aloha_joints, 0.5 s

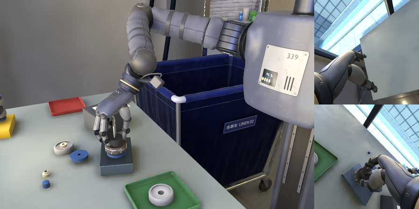R joints 109 51 -118 120 55 -62 80, 526 -191 90, 0 0 -100, 100 2 0, 34, tips 15 21 125, 24 69 126, 6 70 126, -10 40 66, -22 39 60. L joints 41 64 -6 122 67 -103 31, 466 363 229, 0 0 -100, -100 0 0, 96, tips 15 12 123, 21 -106 124, 4 -106 125, -13 -107 122, -28 -104 102. Torso joints 632. Base. Camera 764 430 465, -48 -79 -39, -85 52 -1
[0.721, 1.111, -0.100, 2.122, 1.165, -1.793, 0.547, 1.00, 0.015, 0.012, 0.123, 0.021, -0.106, 0.124, 0.004, -0.106, 0.125, -0.013, -0.107, 0.122, -0.028, -0.104, 0.102, 1.896, 0.891, -2.054, 2.102, 0.966, -1.078, 1.403, 0.35, 0.015, 0.021, 0.125, 0.024, 0.069, 0.126, 0.006, 0.070, 0.126, -0.010, 0.040, 0.066, -0.022, 0.039, 0.060, 0.632, 0.000, 0.000, 0.000]

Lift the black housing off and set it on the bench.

[0.719, 1.112, -0.098, 2.124, 1.166, -1.793, 0.548, 1.00, 0.015, 0.012, 0.123, 0.021, -0.106, 0.124, 0.004, -0.106, 0.125, -0.013, -0.107, 0.122, -0.028, -0.104, 0.102, 1.928, 0.899, -2.034, 2.108, 1.015, -1.098, 1.373, 0.17, 0.016, 0.038, 0.120, 0.023, 0.057, 0.123, 0.006, 0.062, 0.122, -0.010, 0.040, 0.061, -0.020, 0.040, 0.056, 0.632, 0.000, 0.000, 0.000]
